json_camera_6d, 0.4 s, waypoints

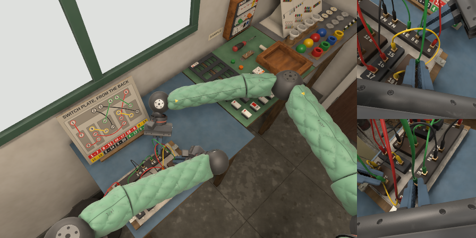R -89 135 1037, -7 97 23, -100 -7 2, 7. L -7 170 1017, -67 10 74, 41 -78 48, 7. Base. Camera 1028, 2 -52 -86
{"right": {"position": [-0.089, 0.135, 1.037], "rotation": [-0.033, 0.233, -0.972, -0.997, -0.072, 0.017], "gripper": 0.007}, "left": {"position": [-0.007, 0.170, 1.017], "rotation": [-0.622, -0.620, -0.479, 0.409, -0.778, 0.476], "gripper": 0.007}, "base": [0.000, 0.000, 0.000]}

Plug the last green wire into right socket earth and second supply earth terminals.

{"right": {"position": [-0.090, 0.143, 1.047], "rotation": [-0.036, 0.239, -0.970, -0.997, -0.069, 0.020], "gripper": 0.000}, "left": {"position": [-0.008, 0.177, 1.029], "rotation": [-0.630, -0.621, -0.467, 0.410, -0.776, 0.480], "gripper": 0.000}, "base": [0.000, 0.000, 0.000]}
